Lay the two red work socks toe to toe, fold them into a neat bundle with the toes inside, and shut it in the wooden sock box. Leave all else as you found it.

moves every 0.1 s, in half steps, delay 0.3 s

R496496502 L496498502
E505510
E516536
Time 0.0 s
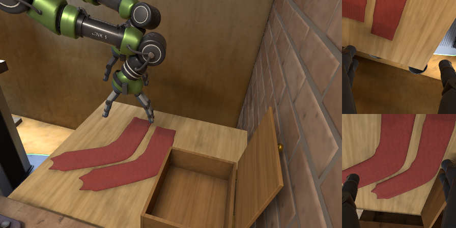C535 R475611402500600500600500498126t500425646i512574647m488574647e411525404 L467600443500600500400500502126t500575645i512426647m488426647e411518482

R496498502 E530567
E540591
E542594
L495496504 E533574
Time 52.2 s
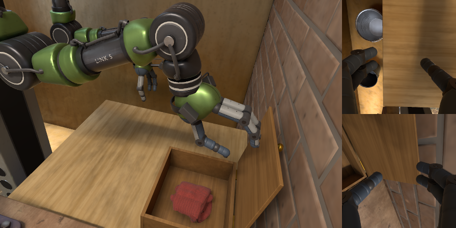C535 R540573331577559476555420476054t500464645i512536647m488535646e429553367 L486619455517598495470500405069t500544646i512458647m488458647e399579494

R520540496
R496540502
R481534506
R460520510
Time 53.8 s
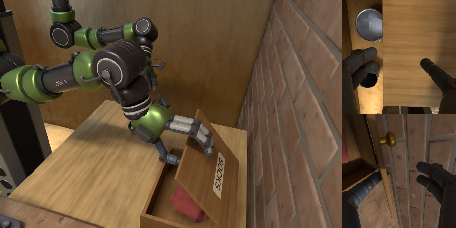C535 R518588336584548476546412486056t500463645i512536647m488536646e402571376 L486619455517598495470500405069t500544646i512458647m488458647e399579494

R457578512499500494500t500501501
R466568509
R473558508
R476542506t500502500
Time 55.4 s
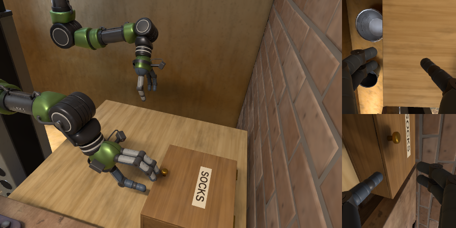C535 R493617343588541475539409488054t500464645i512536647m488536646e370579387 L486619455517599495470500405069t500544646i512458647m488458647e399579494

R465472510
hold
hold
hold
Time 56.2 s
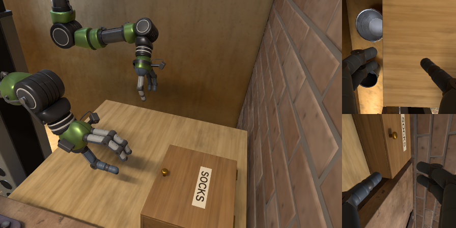C535 R477607348588541475539409488056t500463645i512536647m488536646e355578393 L486619455516599495470500405069t500544646i512458647m488458647e399579494

hold
hold
hold
hold
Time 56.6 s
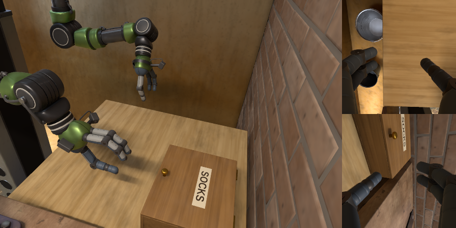C535 R477607348588541475539409488056t500463645i512536647m488536646e355578393 L486619455517598495470500405069t500544646i512458647m488458647e399579494

hold
hold
hold
hold
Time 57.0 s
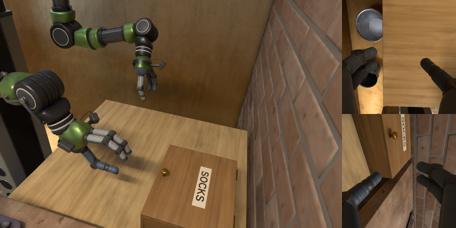C535 R477607348588541475539409488056t500463645i512536647m488536646e355578393 L486619455517598495470500405069t500544646i512458647m488458647e399579494

hold
hold
hold
hold
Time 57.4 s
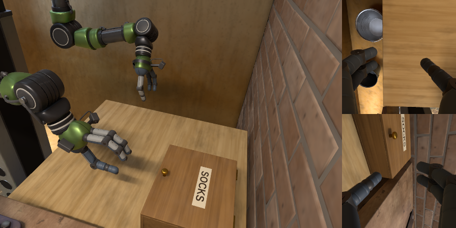C535 R477607348588541475539409488056t500463645i512536647m488536646e355578393 L486619455517598495470500405069t500544646i512458647m488458647e399579494

done
